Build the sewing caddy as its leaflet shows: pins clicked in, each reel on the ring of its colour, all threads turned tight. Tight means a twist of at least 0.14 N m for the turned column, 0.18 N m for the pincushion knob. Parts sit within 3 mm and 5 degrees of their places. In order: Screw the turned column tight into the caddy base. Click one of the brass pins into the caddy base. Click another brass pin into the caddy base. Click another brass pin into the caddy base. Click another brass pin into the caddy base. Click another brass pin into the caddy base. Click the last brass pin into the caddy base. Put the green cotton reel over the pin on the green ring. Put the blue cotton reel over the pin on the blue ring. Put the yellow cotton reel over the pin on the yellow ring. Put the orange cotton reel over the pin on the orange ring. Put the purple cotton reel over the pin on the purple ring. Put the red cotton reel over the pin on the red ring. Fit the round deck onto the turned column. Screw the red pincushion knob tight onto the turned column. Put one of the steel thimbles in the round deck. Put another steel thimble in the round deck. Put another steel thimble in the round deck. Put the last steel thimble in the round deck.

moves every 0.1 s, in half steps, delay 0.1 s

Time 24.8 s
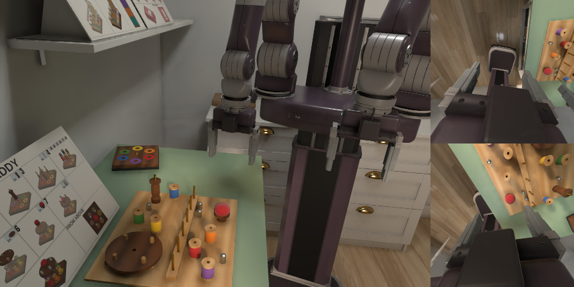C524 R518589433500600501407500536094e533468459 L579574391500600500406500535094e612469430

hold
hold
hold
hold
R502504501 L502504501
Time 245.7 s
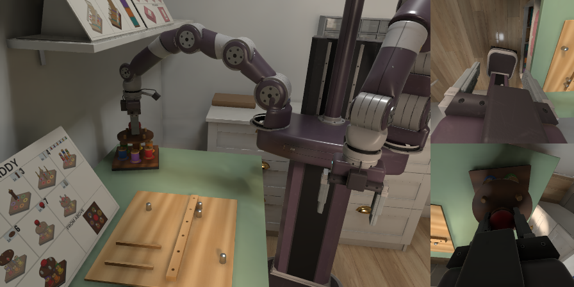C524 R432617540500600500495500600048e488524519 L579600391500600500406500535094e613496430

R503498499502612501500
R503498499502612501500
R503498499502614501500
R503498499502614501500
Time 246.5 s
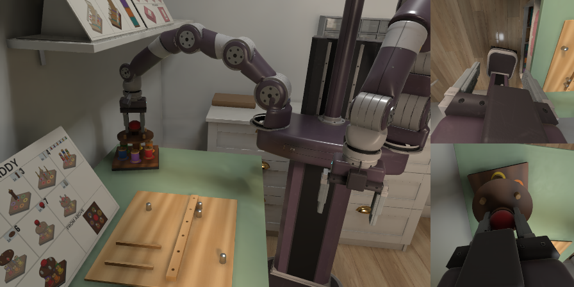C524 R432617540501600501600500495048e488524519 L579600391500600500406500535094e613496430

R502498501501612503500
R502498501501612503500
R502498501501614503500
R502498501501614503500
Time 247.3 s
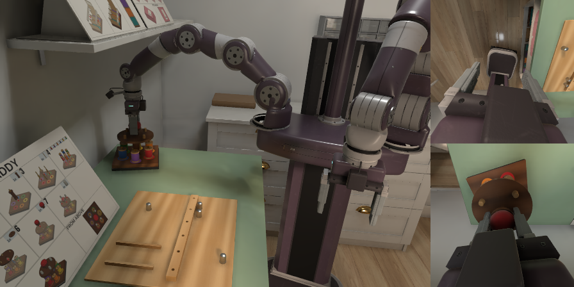C524 R431617540500600500499500400048e488524519 L579600391500600500406500535094e613496430

R503498499502512501500
hold
hold
R502498501502498501511
hold
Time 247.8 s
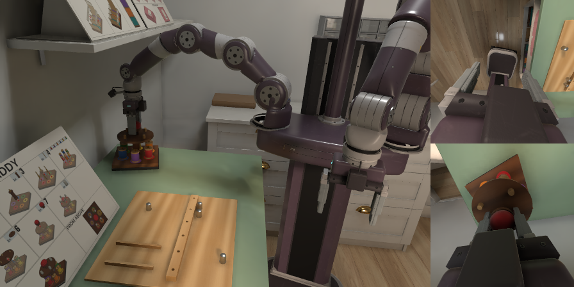C524 R431617540500600500489500401048e488524519 L579600391500600500406500535094e613496430

hold
R503498499
R503498499500478500500
R503498499501436498500
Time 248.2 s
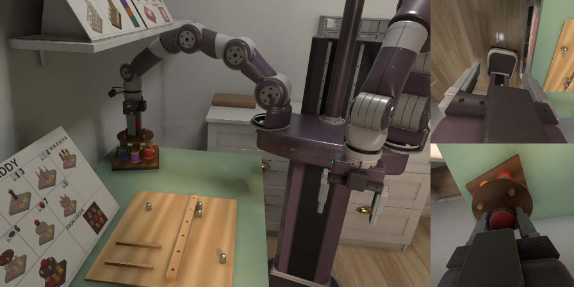C524 R432617540500600501491501400059e488524519 L579600391500600500406500535094e613496430

R502498501501402498500
R502498501500390500500
R502496501500388500500
R503496499500386500500
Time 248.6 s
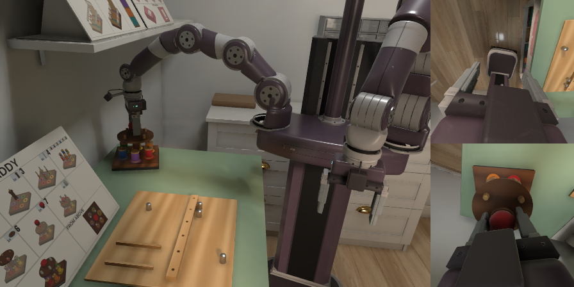C524 R431617540500600501557501418059e488524519 L579600391500600500406500535094e613496430

R503498499501386498500
R503498499501386498500
R502498501501388498500
R502498501500388500500
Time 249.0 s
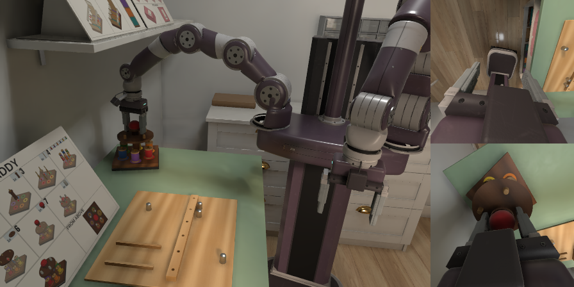C524 R432617540500600501597500478059e488524519 L579600391500600500406500535094e613496430

R502498501498386499500
R503496499499386497500
R503498499501388498500
R503498499500388500500
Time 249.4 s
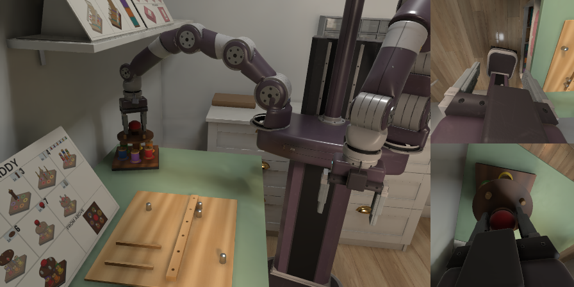C524 R431617540500600501576499565059e488524519 L579600391500600500406500535094e613496430

R503498499500386500500
R502496501501386498500
R502498501501386498500
R502498501500388500500
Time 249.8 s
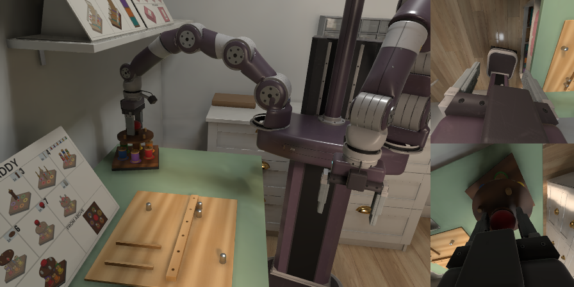C524 R431617540500600501503499600059e488524519 L579600391500600500406500535094e613496430

R503498499500388500500
R503496499501386498500
R503498499501386498500
R502498501500386500500
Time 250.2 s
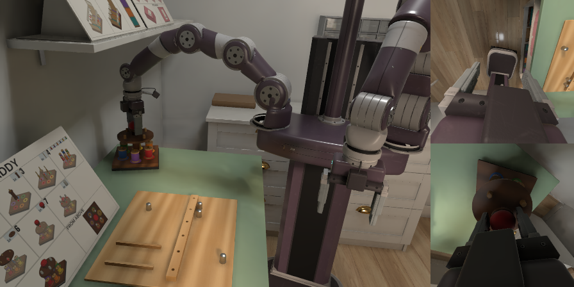C524 R431617540500600501436500576059e488524519 L579600391500600500406500535094e613496430

R502498501500386500500
R503496499500388500500
R503498499500388500500
R502498501500386500500
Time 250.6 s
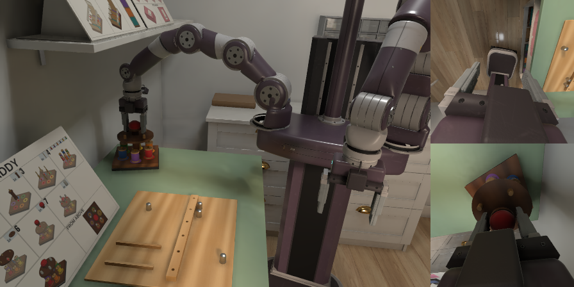C524 R431617540500600500400500493059e488524519 L579600391500600500406500535094e613496430

R502498501500388500500
R502496501502390501500
R503498499502416501500
R503498499500458500500
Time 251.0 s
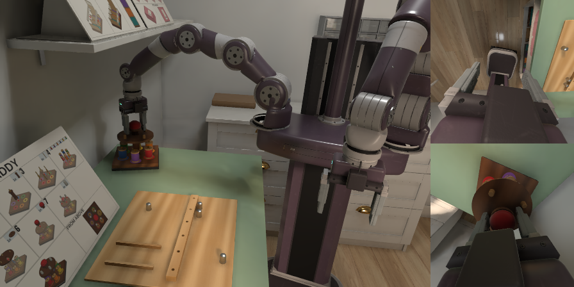C524 R431617540500600501430501429059e488524519 L579600391500600500406500535094e613496430

hold
hold
R503498499500502500460
R503498499500502500460
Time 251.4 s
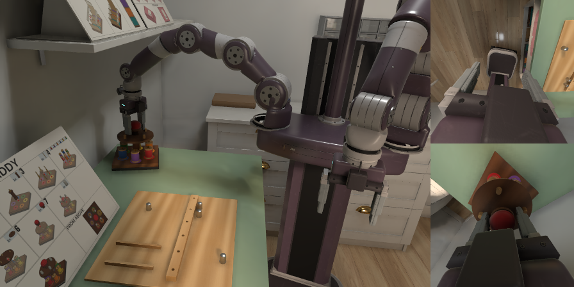C524 R431617540500600501444501417059e488524519 L579600391500600500406500535094e613496430

R503498499500500500460
R503498499500500500490
R503498499500524500490
R503498499500566500490
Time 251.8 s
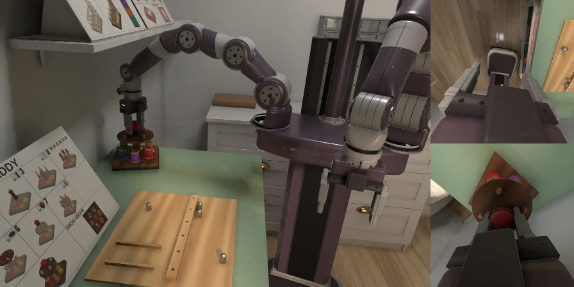C524 R431617540500600501439501421049e488524519 L579600391500600500406500535094e613496430

R502498501500598500500
R502498501500610500500
R503498499501612503500
R503498499501612503500
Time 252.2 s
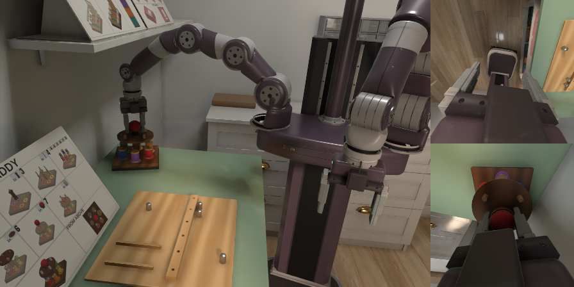C524 R432617540500600501401500486048e488524519 L579600391500600500406500535094e613496430

R503498499499612502500
R503498499499614502500
R503498499499614502500
R502498501501614503500
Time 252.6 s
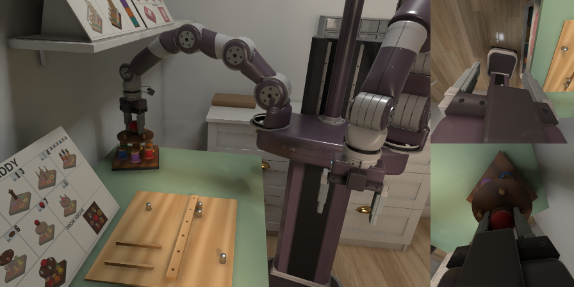C524 R432617540501600501423500563048e488524519 L579600391500600500406500535094e613496430

R502498501501614503500
R502498501501612503500
R503498499501614503500
R503498499502614501500
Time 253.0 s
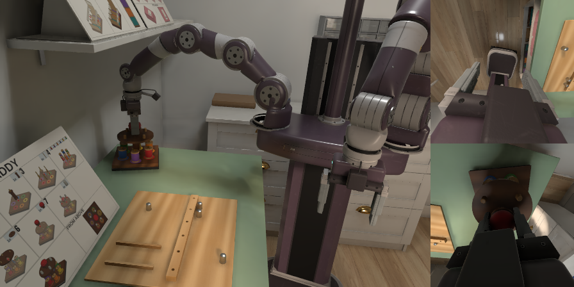C524 R431617540500600501495499600048e488524519 L579600391500600500406500535094e613496430

R503498499500614500500
R503498499500612500500
R503498499502612501500
R503498499501612503500
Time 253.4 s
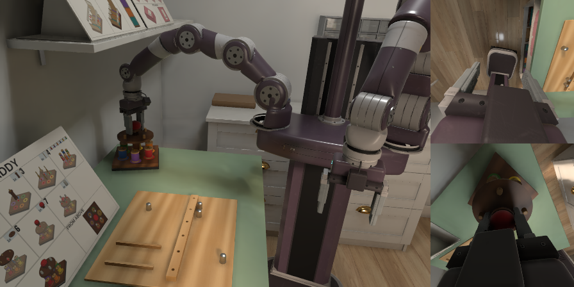C524 R431617540500600501571499571048e488524519 L579600391500600500406500535094e613496430

R503498499499614502500
R503498499499614502500
R503498499499614502500
R503498499499614502500
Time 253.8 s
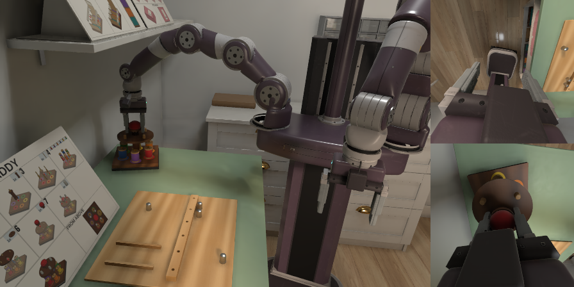C524 R432617540501600501600499506048e488524519 L579600391500600500406500535094e613496430

R503498499501614503500
R503496499501614503500
R503496499501612503500
R502496501501612503500
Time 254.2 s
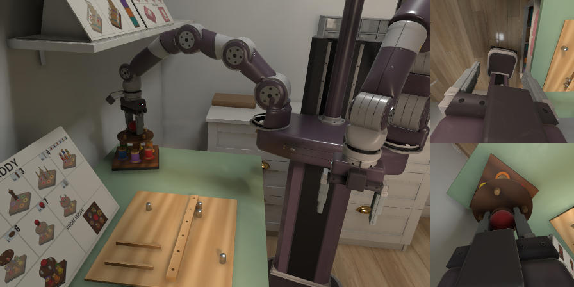C524 R432617540501600500564500423048e488524519 L579600391500600500406500535094e613496430

R502496501501612503500
R502496501501610503500
R502496501502584501500
R502496501502542501500
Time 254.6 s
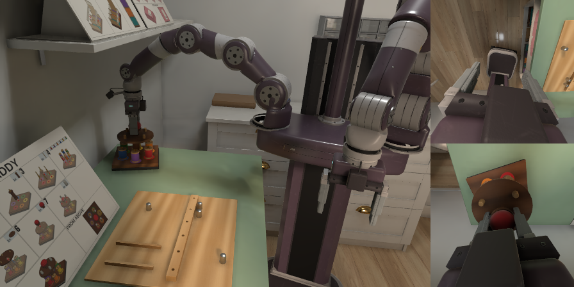C524 R432617540501600500494500400048e488524519 L579600391500600500406500535094e613496430

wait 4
R503496499
hold
hold
R503496499503500499511
hold
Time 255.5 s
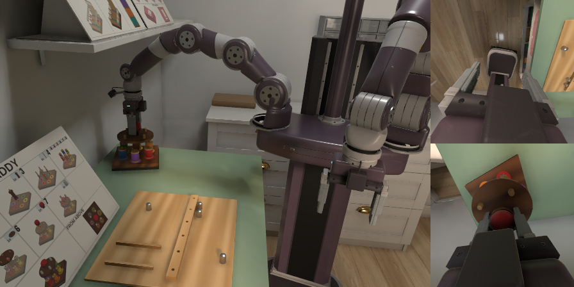C524 R431617540500600500489500401048e488524519 L579600391500600500406500535094e613496430

hold
hold
R502498501500476500500
R502498501500436500500
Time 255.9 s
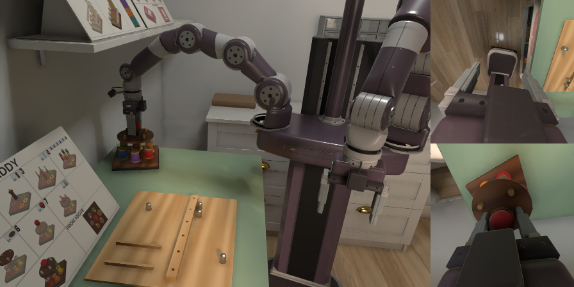C524 R432617540500600501491501400059e488524519 L579600391500600500406500535094e613496430

R502498501500404500500
R503498499500390500500
R503496499500386500500
R503496499501386498500
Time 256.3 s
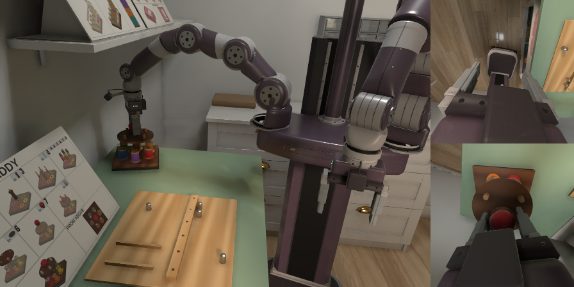C524 R431617540500600501557501418059e488524519 L579600391500600500406500535094e613496430

R502498501501386498500
R502498501500386500500
R502498501500388500500
R503498499501388498500
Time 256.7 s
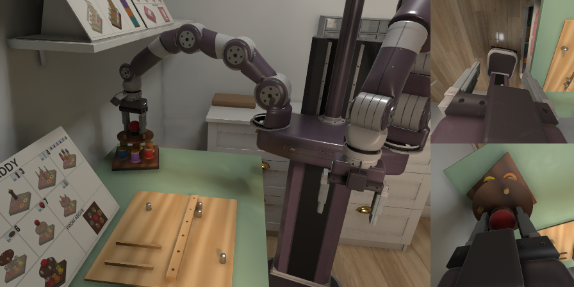C524 R431617540500600501599500488059e488524519 L579600391500600500406500535094e613496430

R503498499501386498500
R503498499499386497500
R502496501499386497500
R502496501500386500500
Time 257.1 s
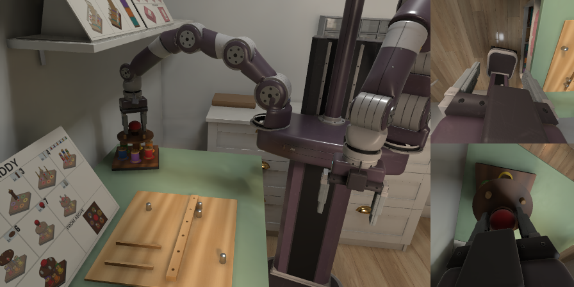C524 R431617540500600501582499557059e488524519 L579600391500600500406500535094e613496430

R503498499500388500500
R503498499501388498500
R503498499501386498500
R502498501500386500500
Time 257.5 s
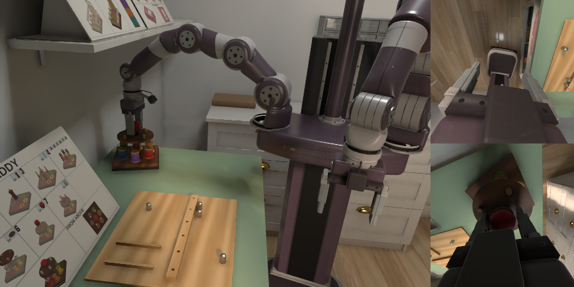C524 R431616540500600501503499600059e488524519 L579600391500600500406500535094e613496430

R502498501500388500500
R502498501500388500500
R503498499501386498500
R503496499501386498500
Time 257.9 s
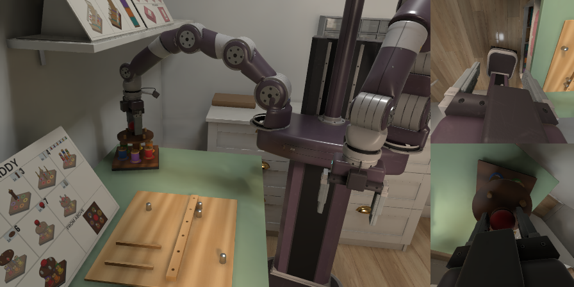C524 R431617540500600501428500569059e488524519 L579600391500600500406500535094e613496430

R503496499500386500500
R502498501500388500500
R502498501500388500500
R503498499500388500500
